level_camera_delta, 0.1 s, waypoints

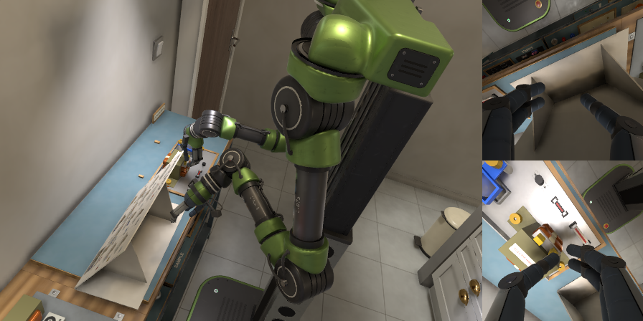R -17 883 1046, -3 100 2, 68 3 -73, 10, tips 0 -13 145, 12 14 146, -12 14 147. L -6 810 705, -34 94 9, -65 -16 -75, 50, tips 0 34 145, 12 -33 147, -12 -33 147. Base. Camera 1021, 13 62 77, 98 -21 0

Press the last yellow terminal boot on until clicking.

R504511498497500496510t500490505i500500500m500500499 L499500500500500500501t500500500i500499500m500499500 B500500500
